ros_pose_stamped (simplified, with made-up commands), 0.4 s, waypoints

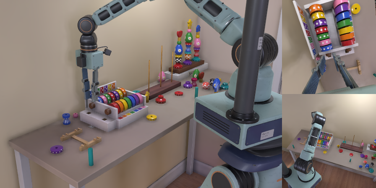R 497 372 112, 0 1 -100, -92 -39 -1, 32. Base. Camera -671 772 591, 82 -44 -36, -47 -88 1
pose: {position: {x: 0.4970, y: 0.3725, z: 0.1124}, orientation: {x: -0.833, y: 0.553, z: 0.001, w: 0.004}}
gripper: {position: 0.0319}
base: {forward: 0.0000, left: 0.0000, turn_left: 0.000}

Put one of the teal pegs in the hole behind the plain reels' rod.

pose: {position: {x: 0.4938, y: 0.2902, z: 0.1357}, orientation: {x: -0.830, y: 0.558, z: 0.002, w: 0.002}}
base: {forward: -0.0001, left: 0.0003, turn_left: 0.000}
